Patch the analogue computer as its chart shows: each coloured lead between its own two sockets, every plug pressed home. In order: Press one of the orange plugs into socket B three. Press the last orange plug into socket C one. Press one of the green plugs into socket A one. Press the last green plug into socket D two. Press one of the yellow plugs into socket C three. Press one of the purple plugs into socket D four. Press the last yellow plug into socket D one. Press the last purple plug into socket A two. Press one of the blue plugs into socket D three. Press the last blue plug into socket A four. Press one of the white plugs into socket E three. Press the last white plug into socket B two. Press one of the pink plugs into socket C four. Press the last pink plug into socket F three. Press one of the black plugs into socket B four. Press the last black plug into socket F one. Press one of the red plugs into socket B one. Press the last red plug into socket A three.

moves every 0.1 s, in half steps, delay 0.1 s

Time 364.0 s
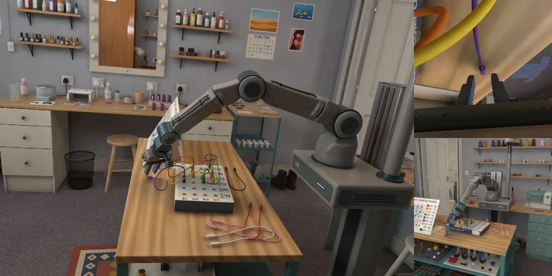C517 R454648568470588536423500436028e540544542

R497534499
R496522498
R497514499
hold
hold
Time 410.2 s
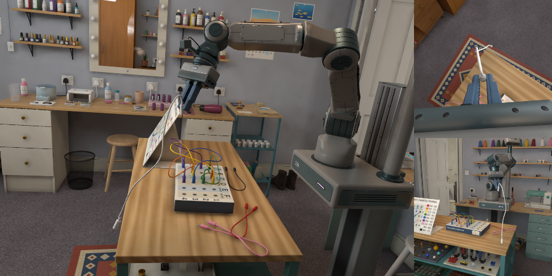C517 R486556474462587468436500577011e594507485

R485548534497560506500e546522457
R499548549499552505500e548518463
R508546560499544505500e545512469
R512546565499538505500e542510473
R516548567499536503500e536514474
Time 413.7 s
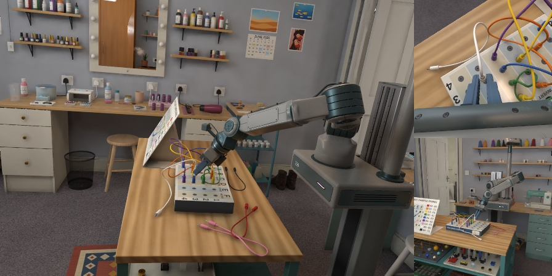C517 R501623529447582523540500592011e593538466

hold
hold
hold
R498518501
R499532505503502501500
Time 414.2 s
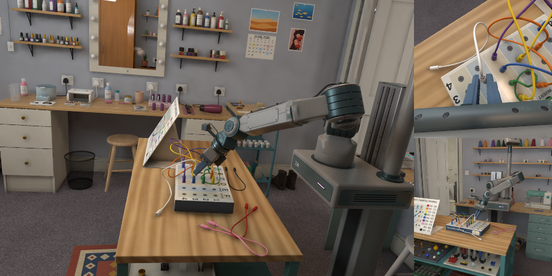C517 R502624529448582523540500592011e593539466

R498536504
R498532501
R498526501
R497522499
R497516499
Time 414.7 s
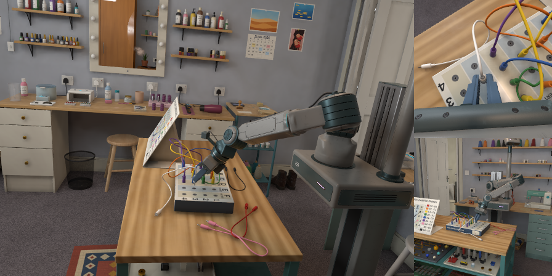C517 R502631530447582524541499591011e591545465

R497514499
R498512501
R497512499
R497514499
R497514499
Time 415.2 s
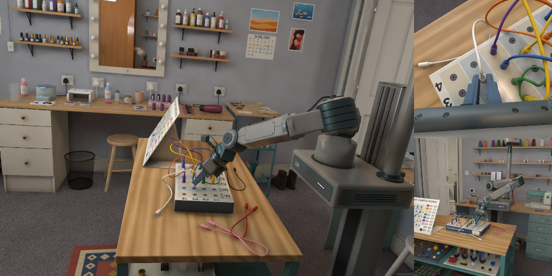C517 R501634530447581524541499591011e591547465

R499512498
hold
hold
hold
R497516499
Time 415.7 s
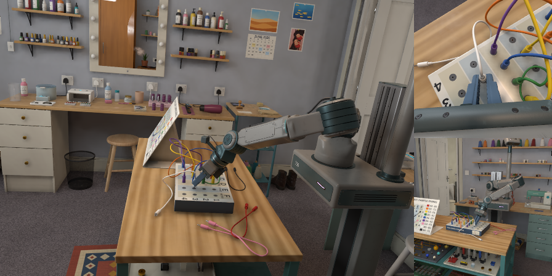C517 R501634530447581524541499591011e591548464

R497526499
R497528499
R497532499501500497500
R497528499
hold
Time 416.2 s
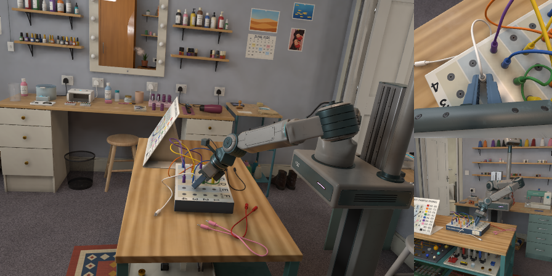C517 R501637530446580525541499591011e591551464

R499516498
R499510498
hold
hold
R497510499501500497510
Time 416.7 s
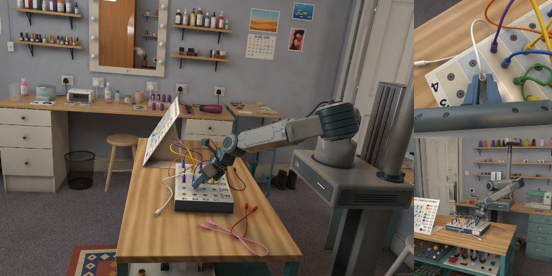C517 R501637530447581525541499591011e591550464

hold
R497508499499500498500
hold
R501498497
R512478493
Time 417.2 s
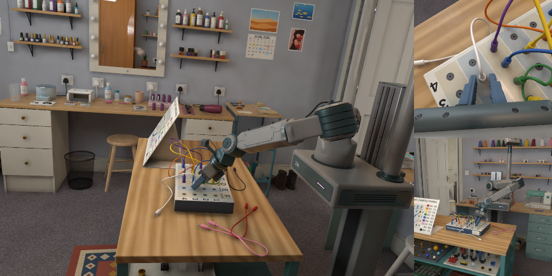C517 R502637530447581525541499591021e590550464

R525454488e544454493
R535434484e560434492
R534424480498502501479e566418501
R520416479487510505500e557402515
R504414479476518510500e544402527
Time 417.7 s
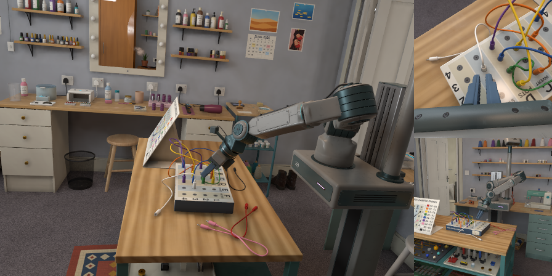C517 R509619525446581523544503590000e602532465

R489430481464528510500e526414533
R485450486457536509500
R486468488455540506500
R489480490454540501500
R488492488454540497500
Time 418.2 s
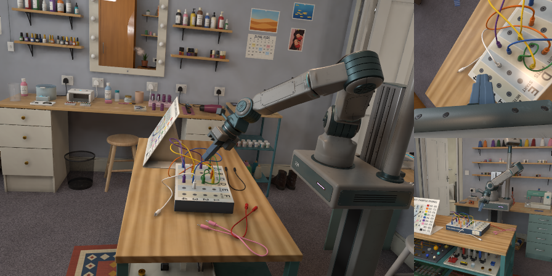C517 R507605521445583509568537563000e602514475

R482498485453540495500
R467502483454538492500e471476533
R449504477453538491500e458488532
R425508472453536488500e441500534
R409514468453534483500e427514538
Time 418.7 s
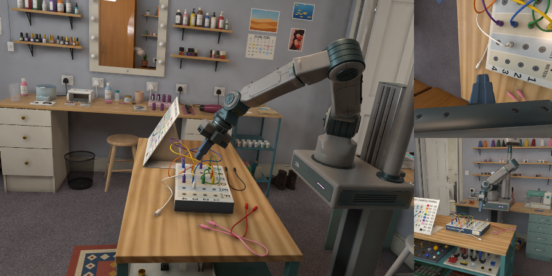C517 R497605516452587490586549515000e589512484

R405534465455532478500e413536537
R410556465456532473538e407552539
R427574471459532466500e410560541
R446584479464530463500e419564543
R463590485471524466500e433564540
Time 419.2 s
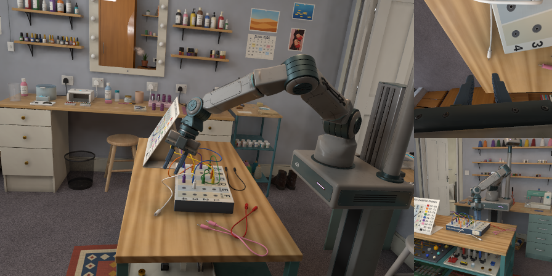C517 R477621508470590468594521473038e564528494

R476592486478516471500e445564532
R485582490487510478500
R488564495492504486500
R494536497496500493500
hold
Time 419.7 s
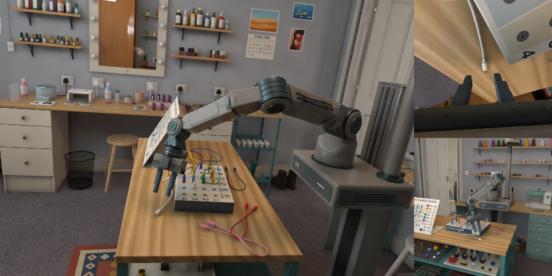C517 R473638506484590459593500463038e552543501

R497504499
hold
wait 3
R497504502
hold
hold
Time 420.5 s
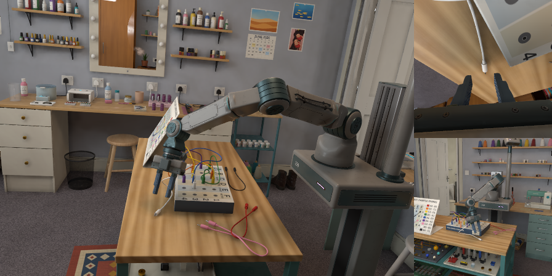C517 R473638506484590460593501463038e552544502

hold
R495530487499498498490
R492554475499496498500
R491562477500496500500
R495552484500496500500e499524491
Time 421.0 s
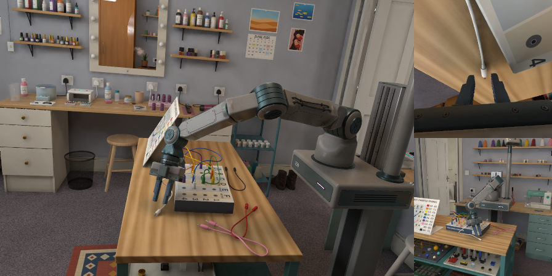C517 R472647502485590459594500465028e551549502

R497538495
R496528498
hold
hold
hold
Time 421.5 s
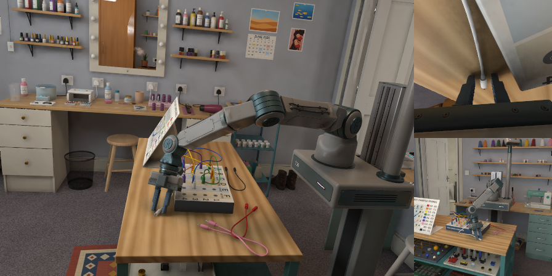C517 R472652502485590459594500466028e550554502

R498508501500500500472
hold
hold
R496508500
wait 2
R498480492503498498500
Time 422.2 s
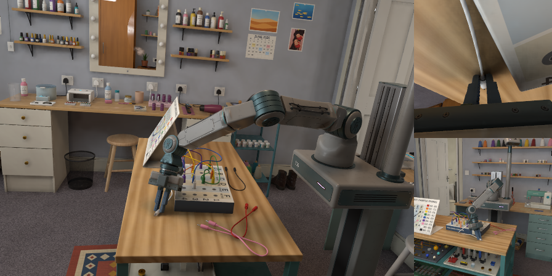C517 R472652502485590458594500466011e550553502

R499450482505496497500
R500416472506494499500e534436471
R504400467508492498500e541432467
R514392464514486496500e548428463
R530396464520478495500e555430459
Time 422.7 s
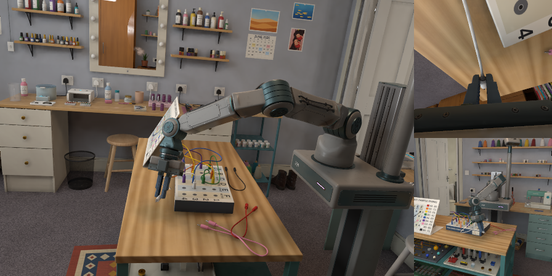C517 R474630495490593465596501473011e557541496

R550408463527468495500e567436449
R568418465535462496500e581440441
R576424467540456497500e591448435
R580428469544454500500
R578434479542454505500
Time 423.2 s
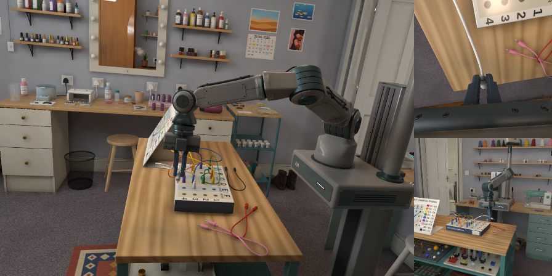C517 R492606486499600494600502509011e576529481

R575438493541452511500
R570446512540450516500
R567454528535450521500e643452463
R566464549531450526500
R563470567527450530500
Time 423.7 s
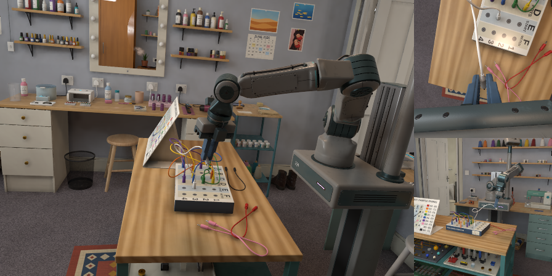C517 R511591490477595522584508553011e608517471

R557480585521452532500
R552486597515452533500
R545492604513454530500
R535498607514456524500
R518506613516458516500
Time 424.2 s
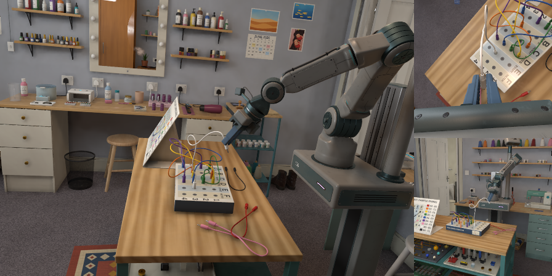C517 R525586515443580517550517585011e628490493

R502512617520460507500
R483516610523466500500
R471520596525472495500
R462522590530476492500
R454522595532480488500
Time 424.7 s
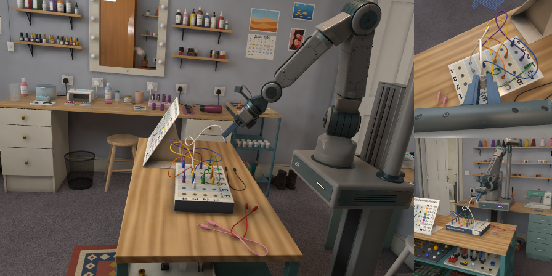C517 R522589543439578516521497598011e612477523

R449526595531482489500e442512511
R450534585525484492500
R454542576520486495500
R459550564510488497500
R464562545496488500500e436518556
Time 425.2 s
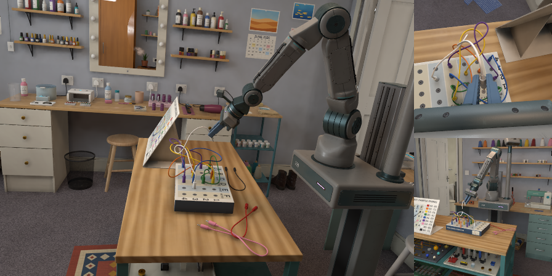C517 R511597563442578523507476597011e596482526

R469572530484490505500e434522569
R474582515475492505500
R477580509472494507500
R481570504474496506500
R487550501481498504500
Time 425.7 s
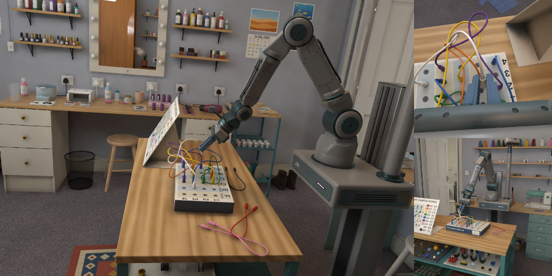C517 R504618569437578503500496600011e572493548

R493524500e494506534
R497508499497500499500e508494518
Re512492505
hold
R497502499500500500500
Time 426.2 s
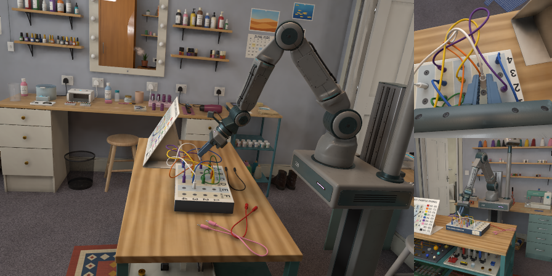C517 R503621569437578500500500600011e570495552

R500510500500500500504
R502528496499500498500
R500540493498500497500
R500542496
R499536498
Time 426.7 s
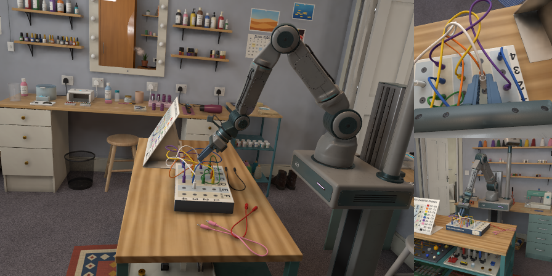C517 R504627568438578499499501600011e565500551

R497528499
R497520499
R498516501
R498512501
R498512501
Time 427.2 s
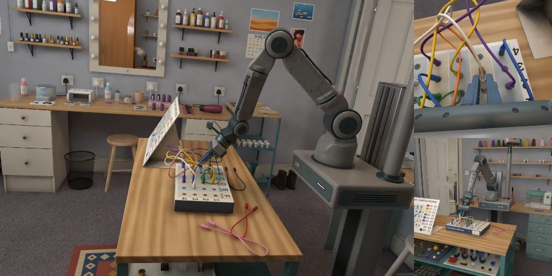C517 R504632568438578499499501600011e561503551

R497512499
R497510499
R500506500
R506504499
R511504498
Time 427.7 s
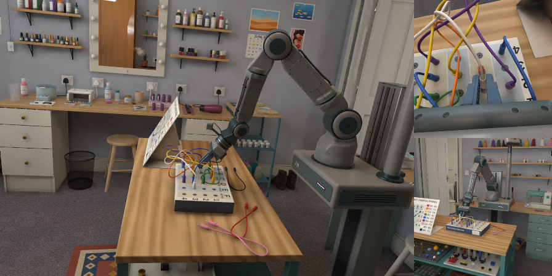C517 R504633568437578499500501600011e561504550

R513504499
R513506499500500493500
R511508498500500484500
R506508499501500486500
R503508498498500501500
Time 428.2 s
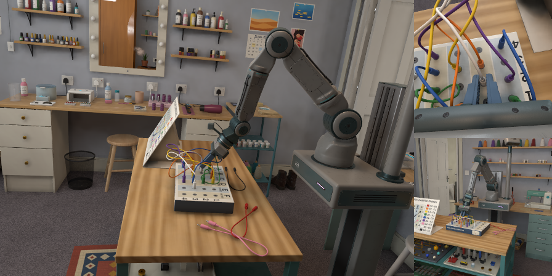C517 R507633568443582500500500600011e562502551

R502508499499500510500
R500508500500498507500
hold
R497508499500500500500
hold
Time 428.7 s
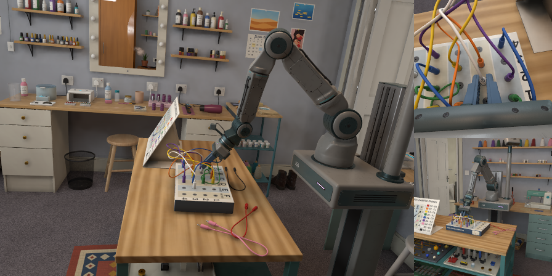C517 R508633568438578499499501600011e561504551

hold
R501516497500500504490
R503524498501500509500
R502526499501500506500
R502530499
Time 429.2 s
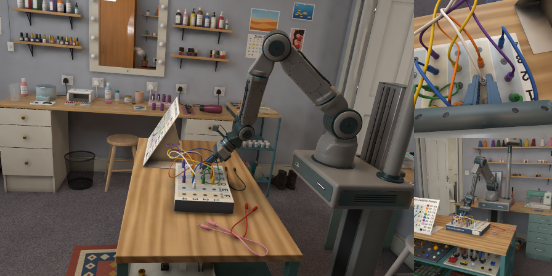C517 R508634568433574500500500600011e559506549

R501532502500500496500
R498532501
R498530501
R497528499
R499526498
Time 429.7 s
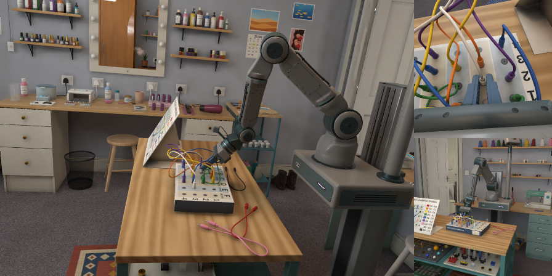C517 R508636568432574500500500600011e558508549

R501522497
hold
R504516500
R503510501
R503504501
hold
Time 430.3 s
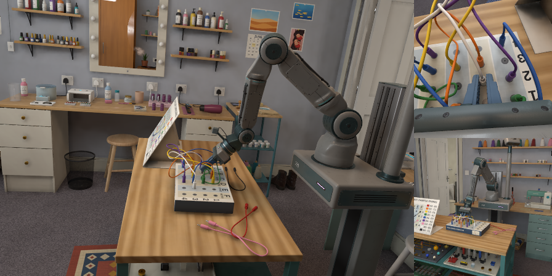C517 R507636568433574500500500600011e558508549

hold
R502502499
R500502500501500497510
Re505490497
hold
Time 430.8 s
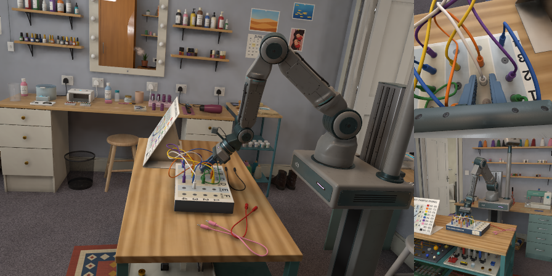C517 R508636568434575500500499600021e558507548

R496504500
hold
hold
hold
R504476500
R512450500
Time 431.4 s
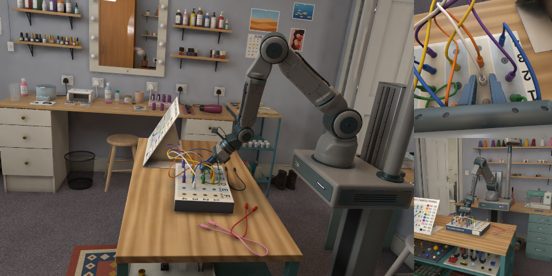C517 R508636568434576500500499600021e559506548

R516434500500498500500
R515432498502496496500
R512424497507490491500
R512418493512484486509
R513424483521476481500
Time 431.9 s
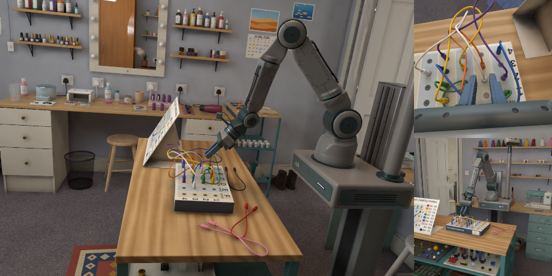C517 R512616567437578499494496600021e579488551

R514434469528468477500
R514452457535462477500
R516470444541458478500
R517484430543456482500e543482470
R518488424543456486500e537486457
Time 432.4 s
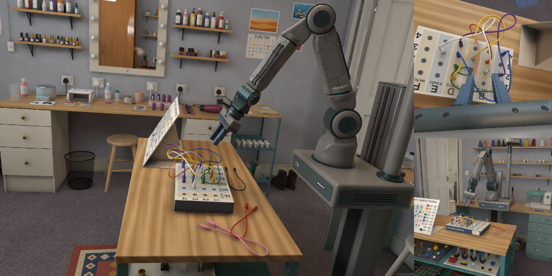C517 R517602556453588507459472587030e595479548

R518490424545456490500e533490450
R517492418546456491508
R515496410546458491500
R516502405546458491500
R516510400547460489500
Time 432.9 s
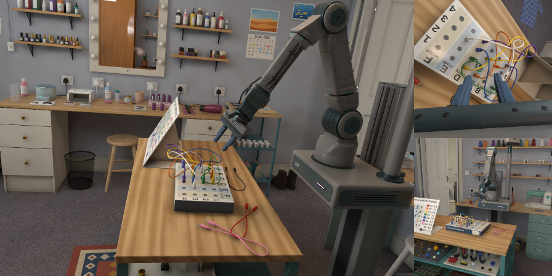C517 R522599534455585525428448545038e597480535

R514518397549462485500
R511522396550464487500
R510524399551464491500
R510530403550462494500
R508538407547460493500
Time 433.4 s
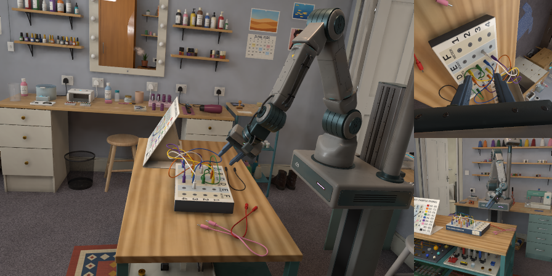C517 R526603507450574546415448491038e587490514

R503552419544458493500
R503564433541456487500
R502576448537458483500
R499582459535458481500
R500586468534458480500
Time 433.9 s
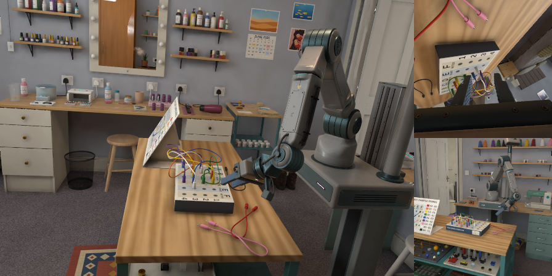C517 R528619488439561550424471442038e580508494

R500586472533460481500
R498572478529466486500
R498556485522474490500
R498534489513484495500
hold
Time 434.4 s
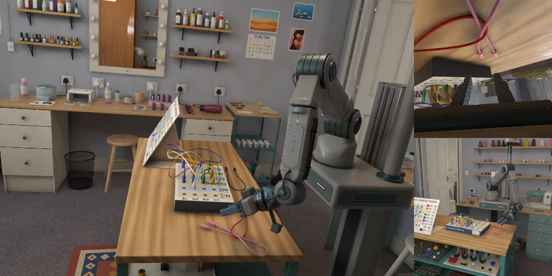C517 R528637483432557546444499417038e577522485

hold
hold
R498504501
hold
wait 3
R484518512499500498490
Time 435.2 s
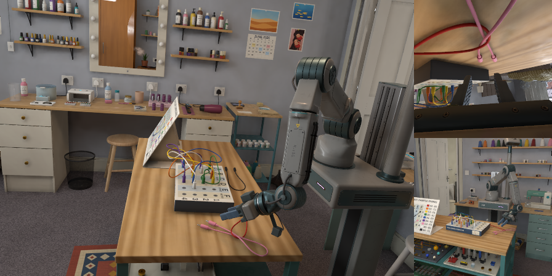C517 R528638482432557546445500417038e577522485

R469534525
R459542533
R460542531e475526508
R473542521
R484540509
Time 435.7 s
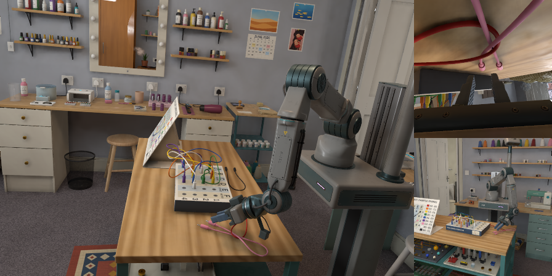C517 R520647490432558545444500417028e570530486

R494530501
R497522499
R498512501
R498510501499500498472
hold
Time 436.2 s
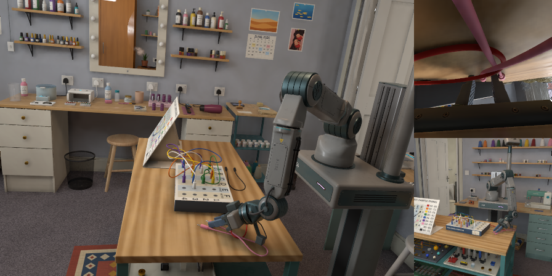C517 R520651491432557546444501417012e569533485

hold
R496510498500500500500
hold
hold
R495480499495504496500
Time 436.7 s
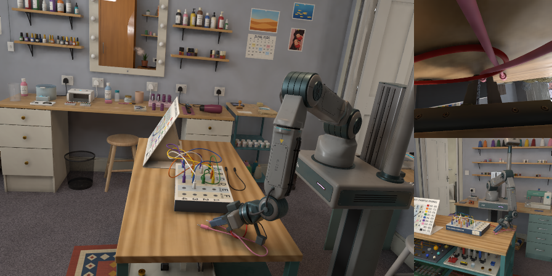C517 R519651490432557546444500417011e569534485

R491448501492510491500
R490412506488516488500
R492392507487518487500
R494384506485524486500
R497384506483528482500
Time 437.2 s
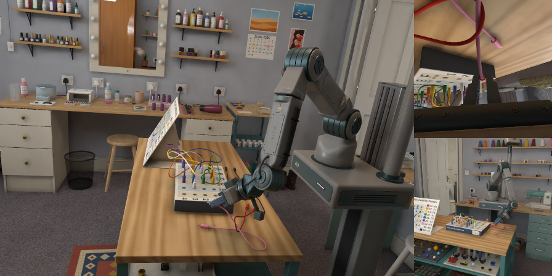C517 R518631491443567548435498424011e571517495

R500390507480534482500
R503396505476540479500
R508400502471546478500e521440578
R509402499467550480500
R509404499466552481500
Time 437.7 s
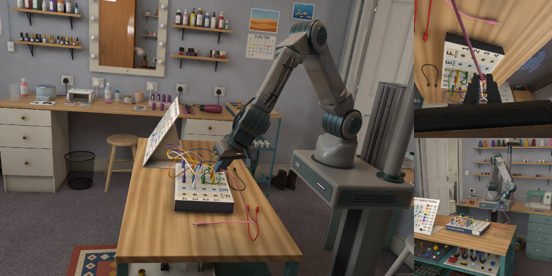C517 R519598492476587544410497457011e577495519

R511408496463552485500
R510412494463554489500
R508416490465554492500
R510430485469556495500
R514444480473560497500
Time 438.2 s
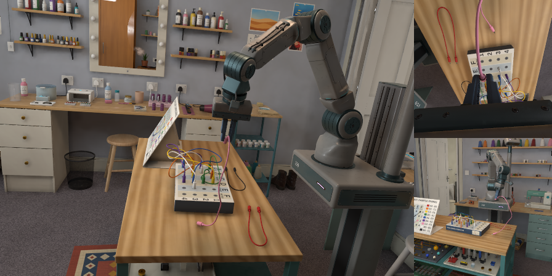C517 R523575490500598518400499507011e584487531

R515456477477562500500
R515462475479562501500
R515468475480562502500
R514470476482562506500
R514468476485562506500
